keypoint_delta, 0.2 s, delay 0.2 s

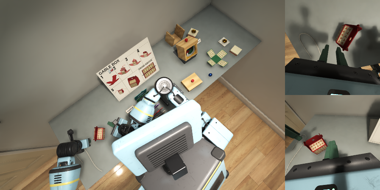R -264 869 76, -79 53 30, 37 2 93, 0. L -412 885 -39, -2 99 12, 97 -1 22, 25. Base. Camera 1807, -5 95 29, 100 6 0

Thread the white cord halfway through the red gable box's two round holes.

R500500500 L433534435499503495503503462 B500500500
